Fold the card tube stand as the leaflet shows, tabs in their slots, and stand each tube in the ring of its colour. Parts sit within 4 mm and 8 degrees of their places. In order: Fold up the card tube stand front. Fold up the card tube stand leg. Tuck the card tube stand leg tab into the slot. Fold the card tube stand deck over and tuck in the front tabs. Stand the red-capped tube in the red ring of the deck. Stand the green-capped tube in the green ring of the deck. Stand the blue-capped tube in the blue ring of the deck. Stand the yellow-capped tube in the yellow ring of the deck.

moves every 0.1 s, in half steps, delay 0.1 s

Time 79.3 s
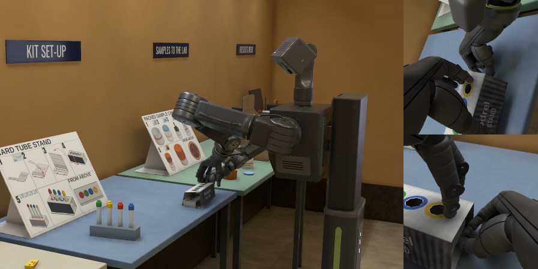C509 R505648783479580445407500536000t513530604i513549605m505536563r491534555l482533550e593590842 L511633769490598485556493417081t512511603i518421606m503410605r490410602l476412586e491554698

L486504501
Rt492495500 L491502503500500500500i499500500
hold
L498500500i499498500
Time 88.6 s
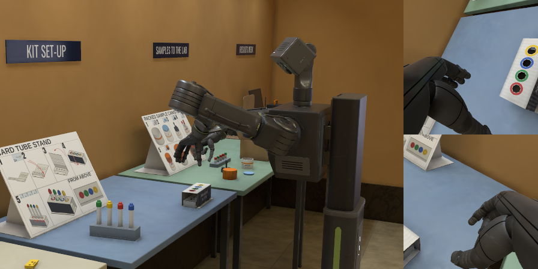C509 R500615806490592461401495511028t513511605i513567605m505536563r491534555l482533550e599574845 L490605739495599490567496426081t512510603i518411604m503410605r490410602l476412586e492541653

R437458523535468500500 L443444386504484499500
R437458523535468500500 L441446386505484497500
R437458523533468500500 L441444388505484497500e557526388
R437458523533468500500 L441444388505484497500
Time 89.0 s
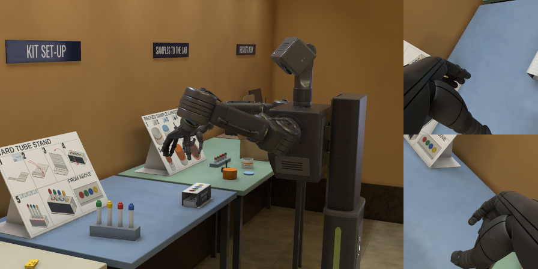C509 R489608811497598479401495491028t513511605i513567605m505536563r491534555l482533550e586570843 L480596720497600493574498432081t512510603i518411604m503410605r490410602l476412586e501545631

R439460526533470500500 L443444388503486496500
R445464523530470501500 L443446386503486496500
R456470519524476500500 L443444388504486499500
R469476513518482501500 L443444388504484499500
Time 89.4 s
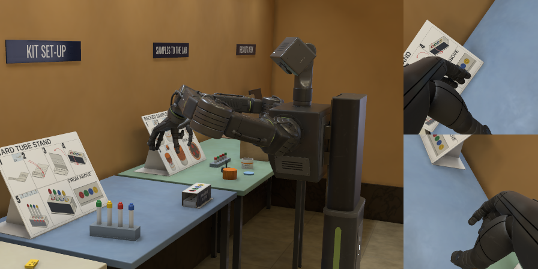C509 R479602816499600495404498473028t513511605i513567605m505536563r491534555l482533550e574567840 L470586701500600496579498439081t512510603i518411604m503410605r490410602l476412586e511552617

R482484507 L446446393504484499500
L451450400502486498500
L460460420502488498500
L470470442
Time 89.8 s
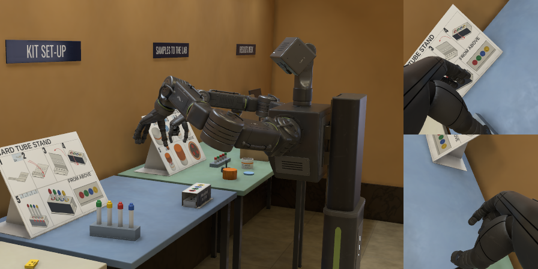C509 R477600817499600500405499469028t513511605i513567605m505536563r491534555l482533550e572566839 L461578685501600499584499445081t512510603i518411604m503410605r490410602l476412586e517557610

R502500500500500500500 L484482467500494500500
hold
hold
hold
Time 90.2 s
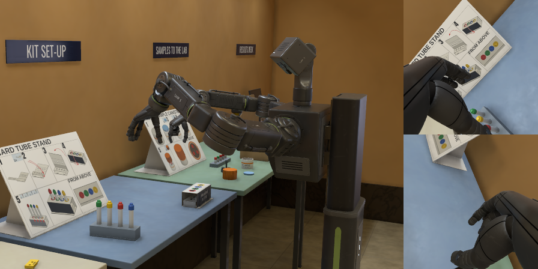C509 R477601817499600500405499469028t513511605i513567605m505536563r491534555l482533550e571566839 L459576680501600499585499447081t512510603i518411604m503410605r490410602l476412586e517558610

L502500500500500500500
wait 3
R504500503 L504498503
hold
R504500503
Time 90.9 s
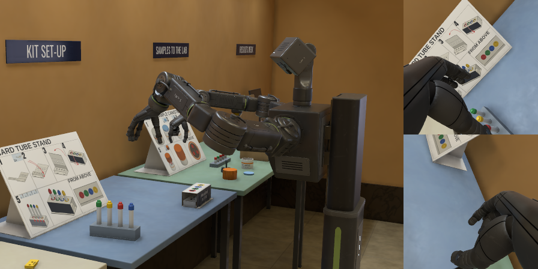C509 R477601817499600500405499469028t513511605i513567605m505536563r491534555l482533550e572566839 L459576681501600499585498447081t512510603i518411604m503410605r490410602l476412586e517558610

hold
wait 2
B500502502
B499510509
L502498498 B498521519
